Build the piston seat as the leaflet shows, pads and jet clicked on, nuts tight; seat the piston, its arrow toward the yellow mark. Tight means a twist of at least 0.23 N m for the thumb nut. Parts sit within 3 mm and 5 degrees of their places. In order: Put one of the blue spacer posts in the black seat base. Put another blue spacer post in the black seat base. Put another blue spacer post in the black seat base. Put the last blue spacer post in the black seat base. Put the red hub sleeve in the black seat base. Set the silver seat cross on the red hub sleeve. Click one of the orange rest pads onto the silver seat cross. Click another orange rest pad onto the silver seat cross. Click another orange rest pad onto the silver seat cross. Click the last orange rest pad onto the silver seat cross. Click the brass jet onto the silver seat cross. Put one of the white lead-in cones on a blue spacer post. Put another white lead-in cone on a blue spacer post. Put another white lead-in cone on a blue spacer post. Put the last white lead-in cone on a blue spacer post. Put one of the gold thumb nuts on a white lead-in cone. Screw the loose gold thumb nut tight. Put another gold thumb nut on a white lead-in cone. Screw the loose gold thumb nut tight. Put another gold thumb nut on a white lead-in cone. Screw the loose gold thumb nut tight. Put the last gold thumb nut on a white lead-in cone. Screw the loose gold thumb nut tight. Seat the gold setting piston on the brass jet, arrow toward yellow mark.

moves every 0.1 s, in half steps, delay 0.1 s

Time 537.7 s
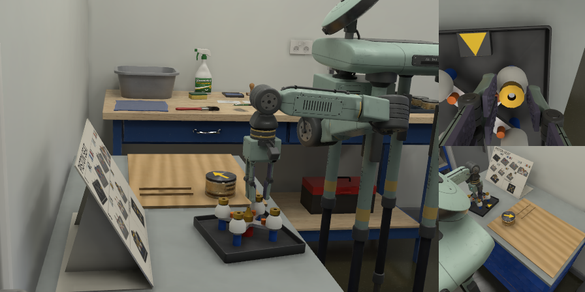C515 R532619577500600500587500550031e618567602

R498500501500388500500
R498500501500386500500e500500500
R500500500500388500500
R500500500500388500500e500508497
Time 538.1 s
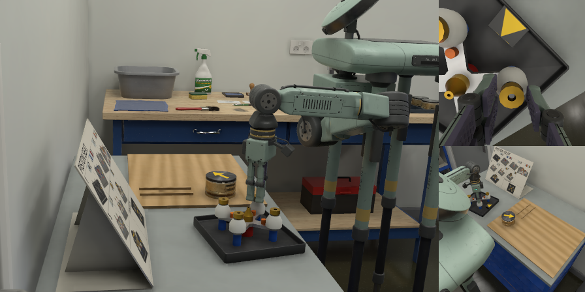C515 R532619577500600500525500597031e618566602

R500500500500388500500
R500500500500388500500e502504499
R499500498500390500500e499502498
R499500498500388500500
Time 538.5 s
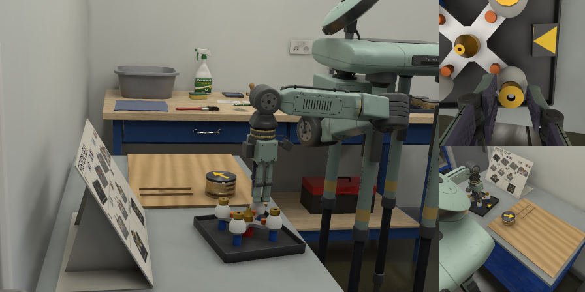C515 R532619577500600500449500586031e618566602

R500500500500386500500e500500500
R500500500500388500500
R500500500500388500500e502504499
R500500500500388500500e499504498
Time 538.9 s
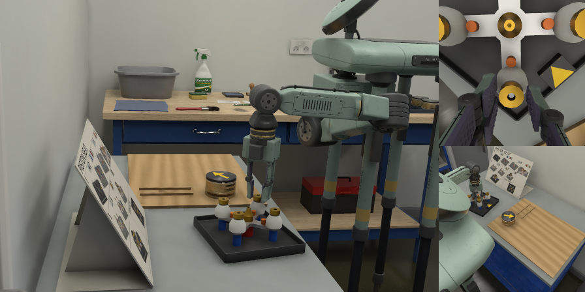C515 R532619577500600500403500524031e618566602

R500500500500388500500
R500500500500388500500e499504498
R502498499500388500500
R500500500500386500500e502502499
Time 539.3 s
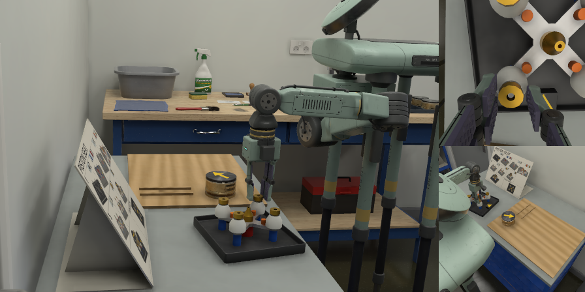C515 R532619577500600500415500448031e618566602

R499500498500386500500e500500500
R500500500500392500500
R504500499500416500500
R510500500500444500482e509494506
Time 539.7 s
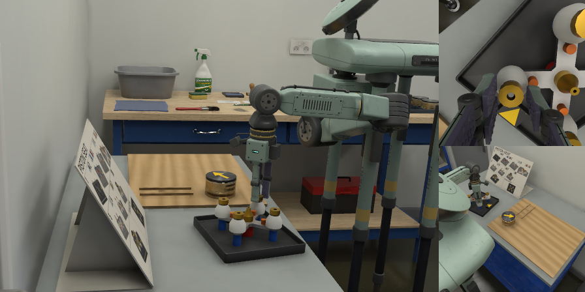C515 R532619576500600500467500406031e618566602

R507500500500488500500e509512499
R503500498500526500500
R500500497500564500500
R499500496500590500500e499526488
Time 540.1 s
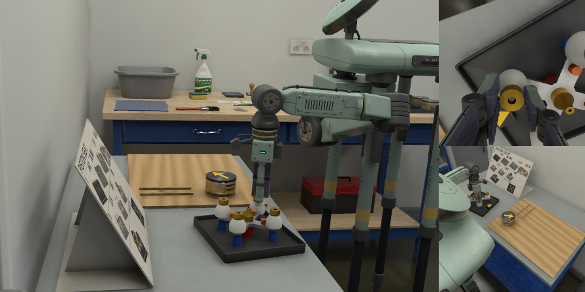C515 R533619576500600500477500403025e619568602

R498500497500600500500
R498500497500604500500
R498500497500602500500e495530489
R496500498500602500500
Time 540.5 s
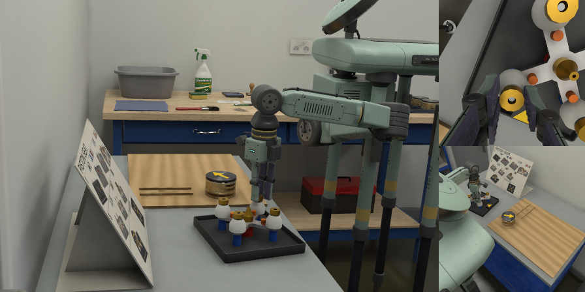C515 R533619576500600500425500434025e618573600

R496500498500604500500e495518494
R496500498500604500500e498494501
R494500499500602500500e500490503
R494500499500602500500
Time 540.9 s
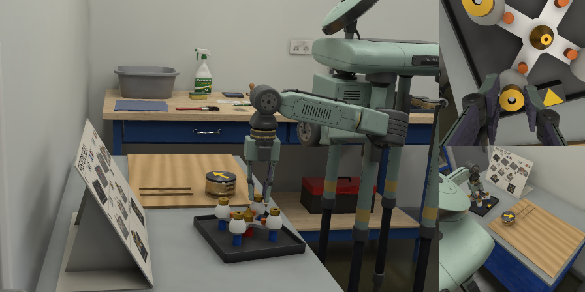C515 R532619576500600500400500509025e617575599

R496500501500602500500e496502498
R496500501500604500500e500490503
R497500502500602503500e500498500
R497500502501606502500
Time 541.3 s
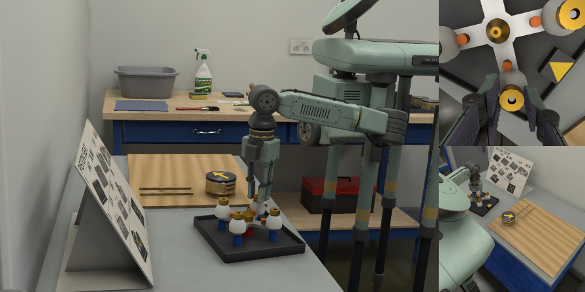C515 R531619576500600500431500572025e616575598

R498500504500606500500e501496502
R498502504500600500500e501488504
R501502504500578500500
R501502502500556500500
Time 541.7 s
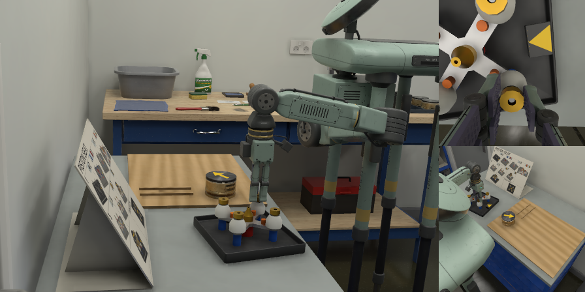C515 R530619577500600500494500600024e616576598

R501502502500530500500
hold
hold
R503502500500520500500e503500500
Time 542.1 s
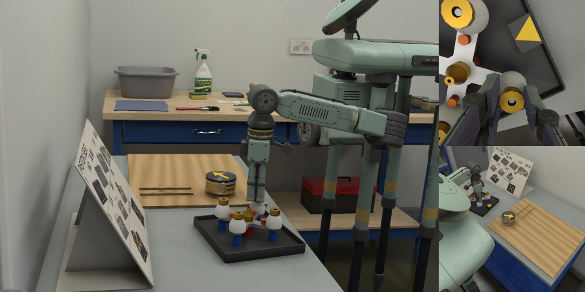C515 R530619577500600500512500599024e616577598

R503502500500538500500e503500500
R504502502500554500500e505482506
R504502502500562500500e505484506
R504502502499566498500
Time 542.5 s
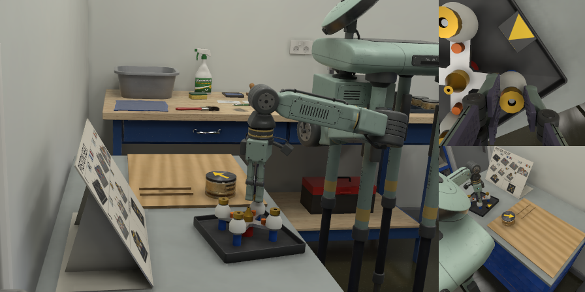C515 R530619577500600500532500595025e617576598

R503502500499566498500
R500502503502558499500e496512495
R498502504501548502514
R496502505501528502513
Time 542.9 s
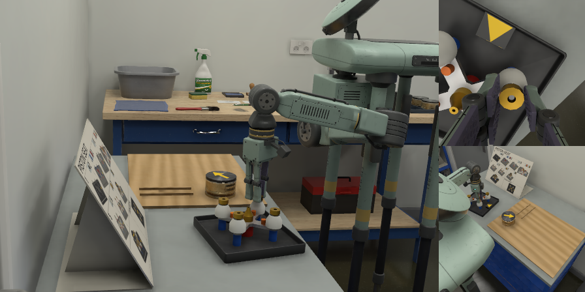C515 R532619577501600500568500573025e617577598

R495502504501512502500
hold
R500500500
hold
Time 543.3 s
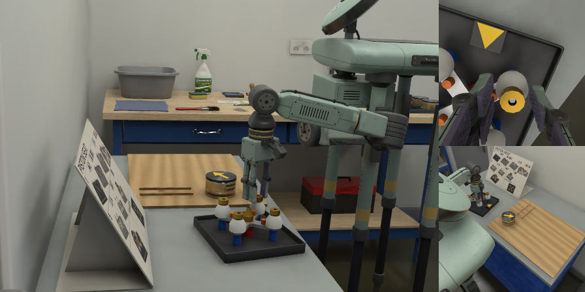C515 R531619577500600500577500563038e617578598

hold
hold
R500480500e499468508
R498458504500500500540e499446516
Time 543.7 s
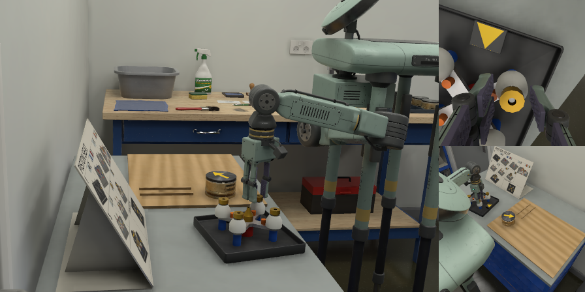C515 R531618578500600500577500563038e617576598

R493448515500498500540e493446515
R488456528500496500540e491464509
R481472546500486500540e489474505
R475492560500474500540e489476505
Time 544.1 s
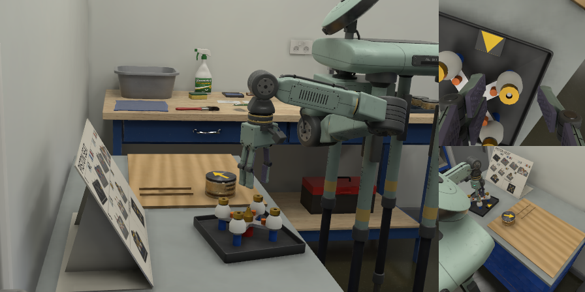C515 R529609583500600500575500567063e615567600

R467506581500464500540e484476505
R461510595500462500540
R458512605502462499536e463498490
R456512609502460499500e455498489
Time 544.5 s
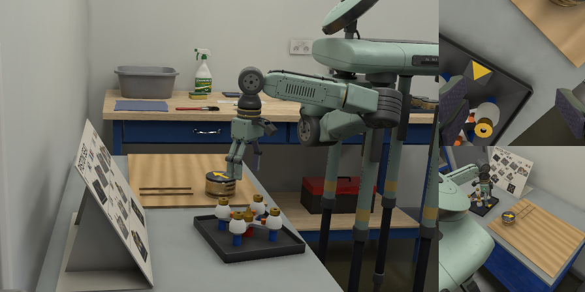C515 R521611602500600499555500584098e610563600

R458514605503460500500e448504486
R456512606501460502500e439502487
R456512603501462502500e434498491
R461512595500466500500e429506490
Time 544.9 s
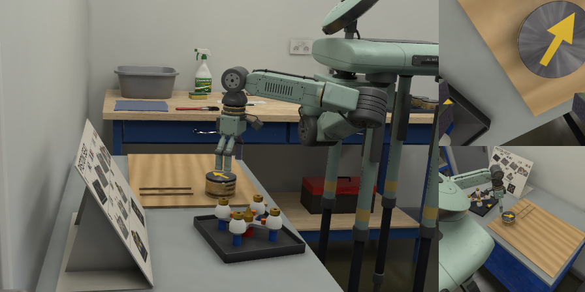C515 R513613620500600500533500594116e602563598

R471510576502472499500e440508492
R480506551503482500500e460502497
R489502525501490502500
hold
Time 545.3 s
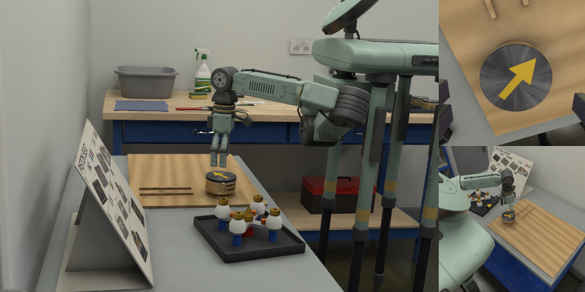C515 R507615634500600500515500599116e589563597

hold
hold
hold
R503520500
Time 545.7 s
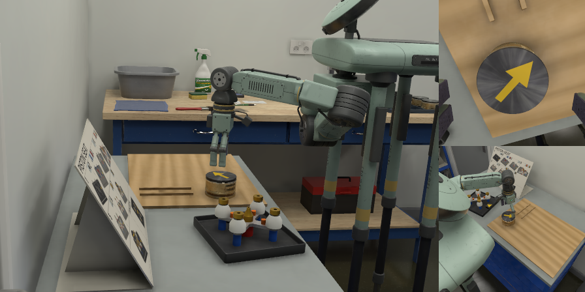C515 R507615634500600500515500599116e589563597

R503542500
R503560500
R503562500e501524492
R503550500e501516494
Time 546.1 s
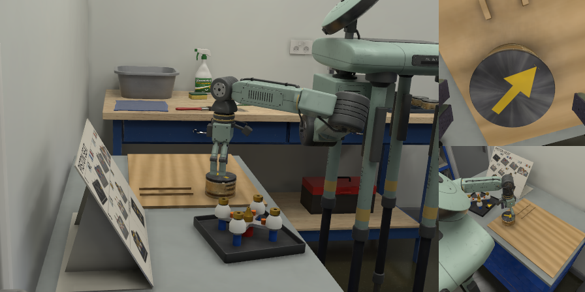C515 R508625635500600500515500599116e589568596

R500536500e500510497
R500518500
R500510500
hold
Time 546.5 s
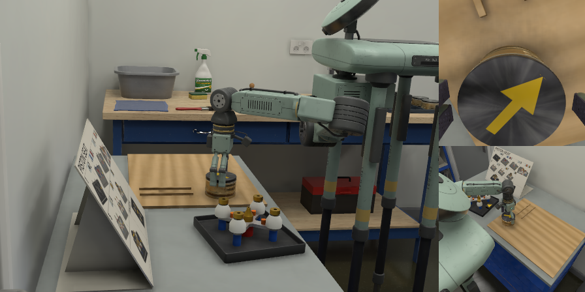C515 R508630635500600500515500599116e589569595

hold
R500500500500500500467
hold
hold
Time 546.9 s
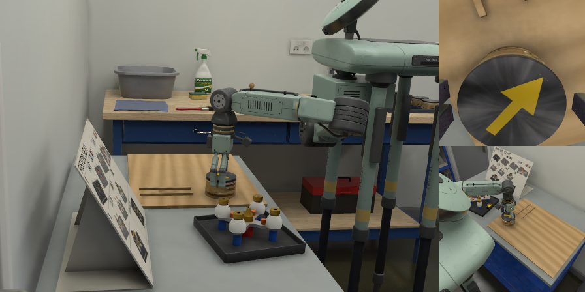C515 R508630635500600500515500599114e589569595

hold
hold
hold
hold
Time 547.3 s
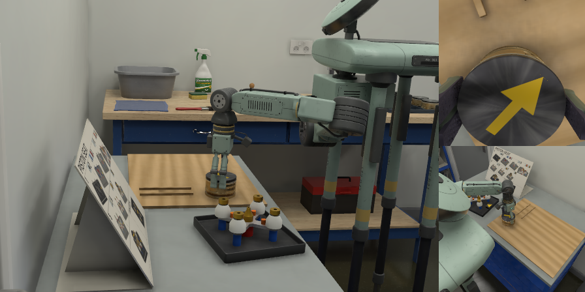C515 R508630635500600500515500599093e589569595

hold
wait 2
R500480500
R500458500
R499426498
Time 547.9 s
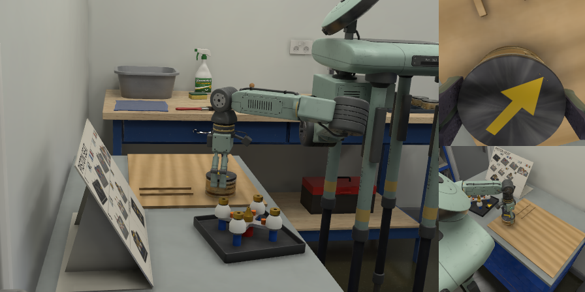C515 R508628635500600500515500599093e589569595

R502406496e505462514
R503402480e513462515
R509416461500502500500e523476511
R515446432502508499500e533502501
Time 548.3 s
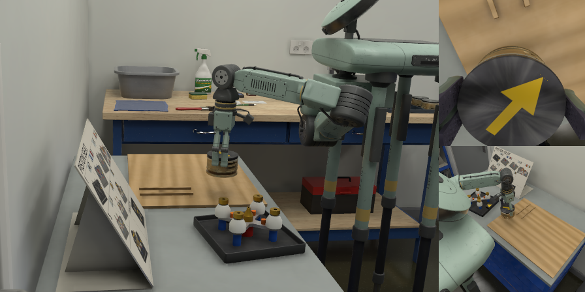C515 R508611632500600500516500599093e591563597

R520468409500514500500e538518495
R522486395500516500500e541528492
R524490391498516501500e538526495
R526492390499516498500e532522496
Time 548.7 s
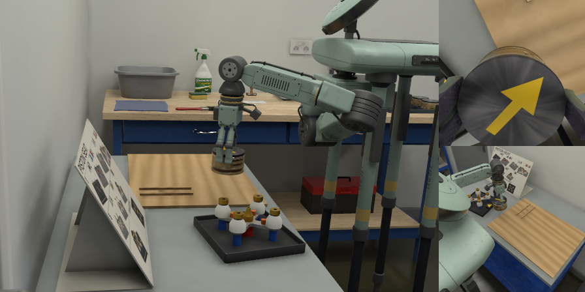C515 R513605610500600501527499596093e600567597

R524492394497514500500e525520497
R523492389498514501500e525502504
R524492391498514501500e521486509
R524490394497514500500e512490506
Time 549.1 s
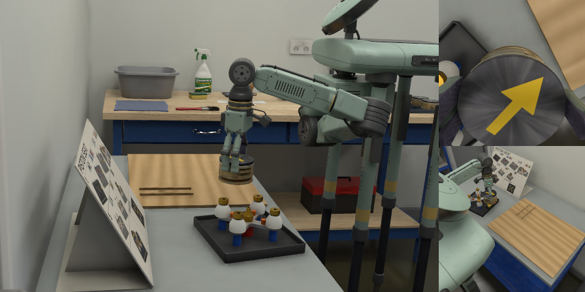C515 R518604589500600501536499593093e605569597

R524490391497516500500e503500500
R522492395498514501500e495506496
R521492406498512501500e492506496
R515492429497510500500e490504497
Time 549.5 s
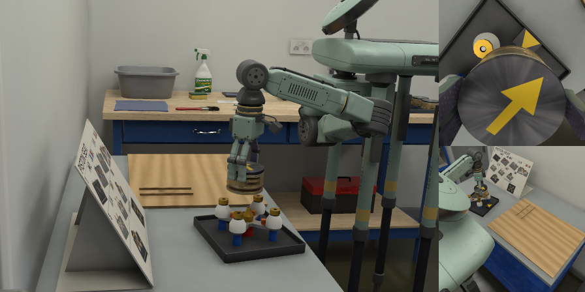C515 R524603568500600501545499589093e604570597

R511492450497508500500e489498498
R504496475
hold
R498496501
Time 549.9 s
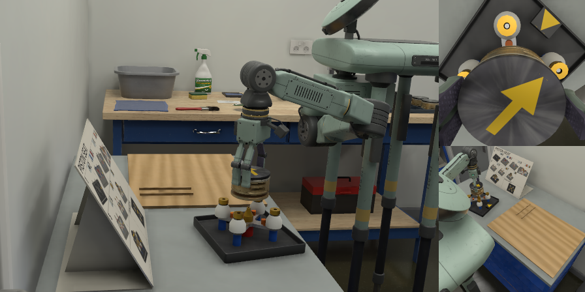C515 R525603561500600500549500587093e603570596

hold
hold
hold
R500512500
R500530500
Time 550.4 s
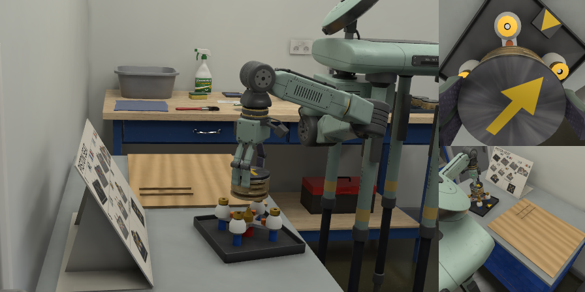C515 R525604561500600500549500587093e603570596

R501546502
R501550502e515524497
R501538502e510516497
R502526499e506512498
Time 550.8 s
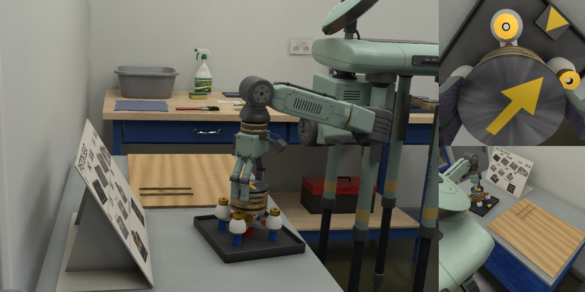C515 R525613561500600500549500587093e605575595

R502514499e504508499
R500512500e502508499
R498506501e503504500
hold
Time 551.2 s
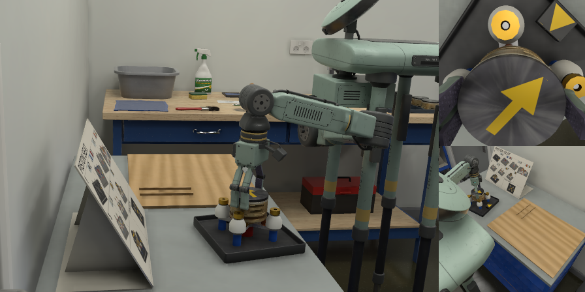C515 R525617561500600500548500587093e606577595

hold
R501502502500500500521
hold
hold
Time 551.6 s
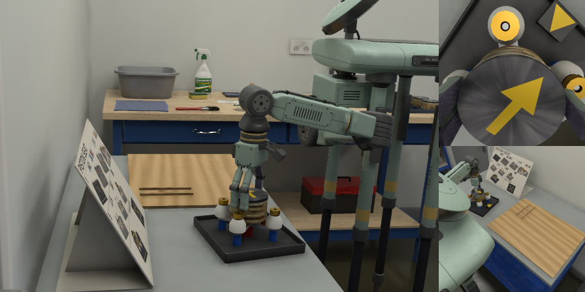C515 R525617561500600500549500587098e606577595

hold
hold
hold
R500490500
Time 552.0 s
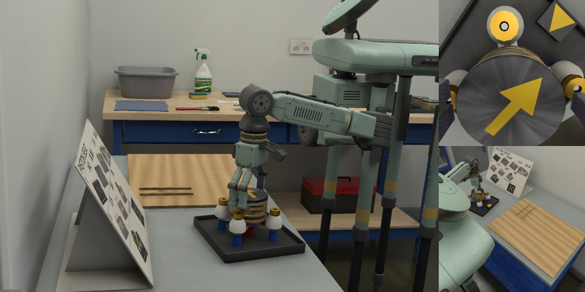C515 R525617561500600500549500587114e606577595

R500472500
R500448500
R500424500e487458509
R500410500e481450511
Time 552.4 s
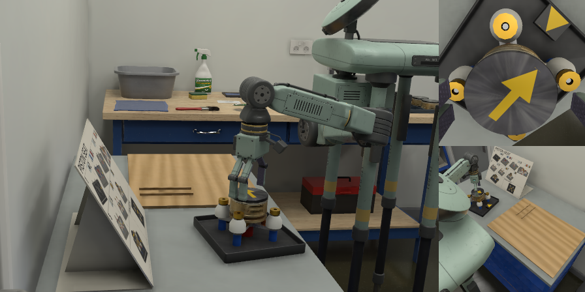C515 R525608561500600500549500587114e605573596

R500406500e477450512
R500422500e478460511
R499440498
R500464500
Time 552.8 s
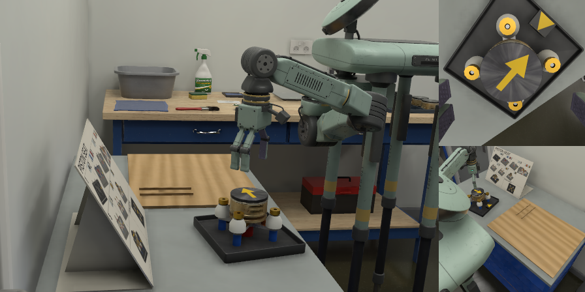C515 R525592561500600500549500587114e600564598

R500486500
hold
hold
hold
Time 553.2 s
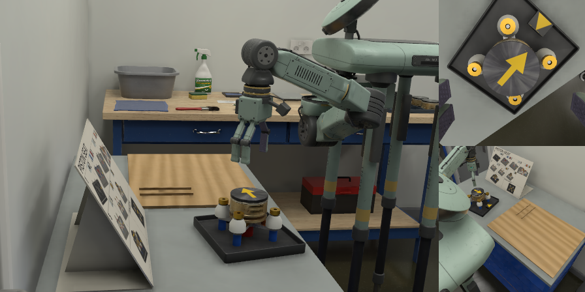C515 R525590561500600500549500587114e600564598

hold
hold
hold
hold
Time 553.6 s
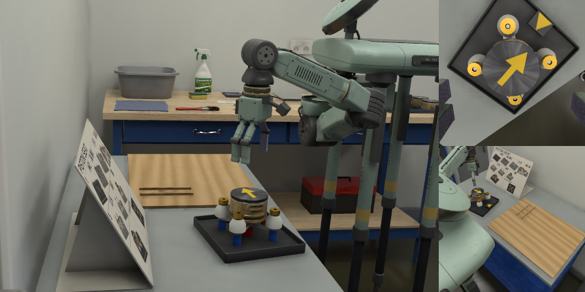C515 R525590561500600500549500587114e600564598

hold
hold
hold
hold
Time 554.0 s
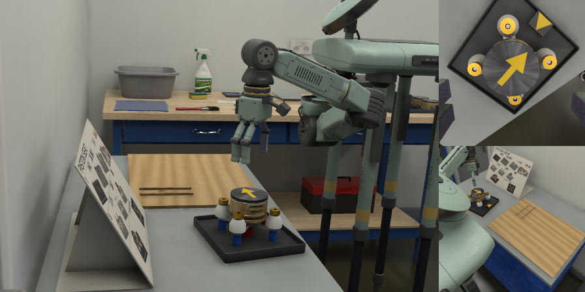C515 R525590561500600500549500587114e600564598

done
